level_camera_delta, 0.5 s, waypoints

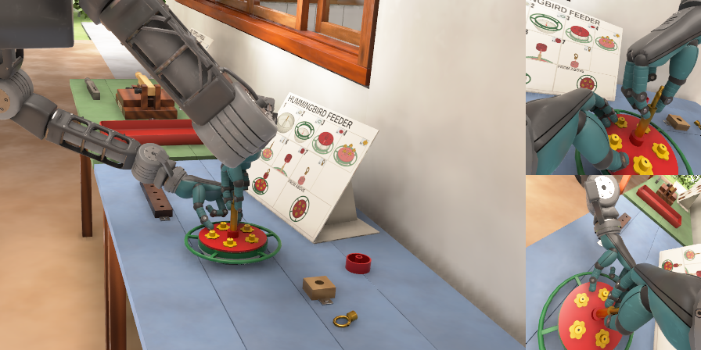R -28 525 1338, 10 96 -25, -35 27 90, 9, tips 14 33 124, 24 57 126, 6 56 125, -10 41 57. L -53 584 1378, 45 63 -64, -86 10 -50, 52, tips 16 -13 124, 24 -80 125, 6 -80 125, -10 -40 66. Base. Camera 640, 2 32 95, 100 -6 0

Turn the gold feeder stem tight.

R499501497500629500491t504514495i498491497m500495497r500500499 L493512498500500502485t492497500i500500500m497505500r500500500
